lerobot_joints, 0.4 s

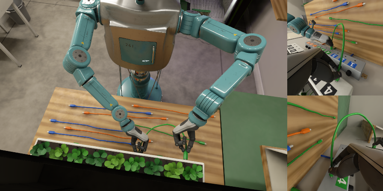R joints 100 0 -124 65 30 -10 21, 654 86 131, 76 3 -64, -4 100 0, 0, tips 15 36 125, 17 55 126, 6 45 65. L joints 122 48 -115 91 96 -45 -79, 636 269 287, 76 28 -59, 6 87 50, 0, tips 16 -38 124, 16 -57 125, 7 -44 66. Torso joints 304. Base. Camera 764 95 975, -44 -3 -90, -14 99 3
{"right_j1.pos": 99.5, "right_j2.pos": 0.5, "right_j3.pos": -124.4, "right_j4.pos": 64.6, "right_j5.pos": 30.4, "right_j6.pos": -10.2, "right_j7.pos": 20.8, "right_grip.pos": 0, "right_thumb_x.pos": 15.5, "right_thumb_y.pos": 36.4, "right_thumb_z.pos": 124.5, "right_index_x.pos": 16.5, "right_index_y.pos": 55.1, "right_index_z.pos": 126.1, "right_middle_x.pos": 6.3, "right_middle_y.pos": 44.7, "right_middle_z.pos": 65.0, "left_j1.pos": 122.3, "left_j2.pos": 48.4, "left_j3.pos": -115.2, "left_j4.pos": 91.3, "left_j5.pos": 96.5, "left_j6.pos": -44.9, "left_j7.pos": -78.7, "left_grip.pos": 0, "left_thumb_x.pos": 15.8, "left_thumb_y.pos": -37.8, "left_thumb_z.pos": 124.0, "left_index_x.pos": 16.3, "left_index_y.pos": -56.7, "left_index_z.pos": 125.3, "left_middle_x.pos": 6.6, "left_middle_y.pos": -43.9, "left_middle_z.pos": 66.1, "t1.pos": 304.2, "forward.pos": 0.0, "left.pos": 0.0, "turn_left.pos": 0.0}

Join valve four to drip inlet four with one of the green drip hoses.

{"right_j1.pos": 99.3, "right_j2.pos": -0.3, "right_j3.pos": -125.8, "right_j4.pos": 62.1, "right_j5.pos": 31.3, "right_j6.pos": -8.2, "right_j7.pos": 20.8, "right_grip.pos": 0, "right_thumb_x.pos": 15.5, "right_thumb_y.pos": 45.9, "right_thumb_z.pos": 122.0, "right_index_x.pos": 17.6, "right_index_y.pos": 44.6, "right_index_z.pos": 122.6, "right_middle_x.pos": 6.3, "right_middle_y.pos": 44.7, "right_middle_z.pos": 65.1, "left_j1.pos": 121.9, "left_j2.pos": 47.2, "left_j3.pos": -114.4, "left_j4.pos": 89.0, "left_j5.pos": 97.6, "left_j6.pos": -45.5, "left_j7.pos": -80.1, "left_grip.pos": 0, "left_thumb_x.pos": 16.1, "left_thumb_y.pos": -47.5, "left_thumb_z.pos": 121.0, "left_index_x.pos": 17.4, "left_index_y.pos": -47.2, "left_index_z.pos": 122.3, "left_middle_x.pos": 6.6, "left_middle_y.pos": -44.9, "left_middle_z.pos": 64.6, "t1.pos": 304.2, "forward.pos": 0.1, "left.pos": -0.1, "turn_left.pos": 0.0}
